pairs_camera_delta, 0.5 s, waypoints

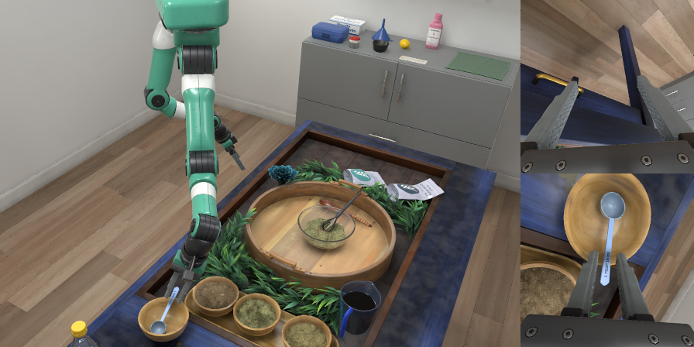R -230 326 1402, -40 79 47, -91 -41 -8, 24. L -87 -50 2205, 43 67 61, -29 -54 79, 80. Base. Camera 1941, 4 -83 -56

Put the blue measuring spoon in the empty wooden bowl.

R: position x=+3 y=-84 z=-20 rotation rx=-15.8 ry=-1.2 rz=+1.2 grip=+56 | L: position x=+0 y=+0 z=+0 | base forward=+0 left=+0 turn_left=+0.0
